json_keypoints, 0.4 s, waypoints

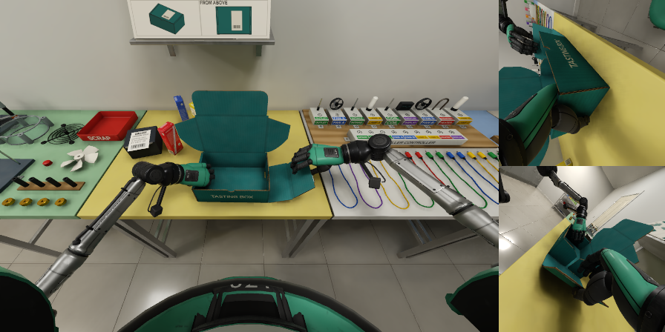R 450 -176 934, 17 41 -89, 1 91 42, 31, tips 15 24 125, 21 69 126, 4 69 125, -13 70 122, -27 73 109. L 464 174 872, 61 11 -79, 1 99 14, 7, tips 15 -36 124, 21 -58 126, 3 -58 126, -12 -58 122, -27 -60 109. Base. Head 0 48. Camera 95 0 1393, 64 0 -77, 0 -100 0
{"right": {"points": [428.9, -225.0, 1041.4, 449.6, -198.6, 923.4, 450.1, -152.6, 944.7], "thumb": [15.1, 23.6, 124.6], "index": [21.2, 69.3, 125.6], "middle": [4.0, 69.2, 125.2], "ring": [-12.8, 70.0, 122.0], "little": [-27.1, 72.5, 109.5]}, "left": {"points": [391.6, 160.9, 966.8, 464.4, 187.2, 874.2, 464.3, 160.3, 870.4], "thumb": [15.3, -35.6, 124.5], "index": [21.2, -57.8, 125.5], "middle": [3.4, -57.9, 125.8], "ring": [-12.3, -58.4, 121.8], "little": [-27.0, -60.3, 109.4]}, "base": [0.0, 0.0, 0.000], "head": [-0.001, 0.839]}

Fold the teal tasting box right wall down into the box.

{"right": {"points": [434.4, -271.6, 1024.4, 454.3, -248.9, 905.7, 454.9, -204.0, 924.4], "thumb": [15.3, 25.5, 124.3], "index": [21.2, 68.8, 125.6], "middle": [3.9, 69.8, 125.2], "ring": [-12.8, 70.0, 122.1], "little": [-27.1, 72.3, 109.5]}, "left": {"points": [391.0, 160.7, 961.4, 464.2, 184.1, 868.6, 464.1, 164.3, 865.8], "thumb": [16.0, -39.9, 123.4], "index": [21.3, -56.2, 125.1], "middle": [3.4, -57.8, 125.8], "ring": [-12.3, -57.9, 121.9], "little": [-27.1, -60.4, 109.3]}}
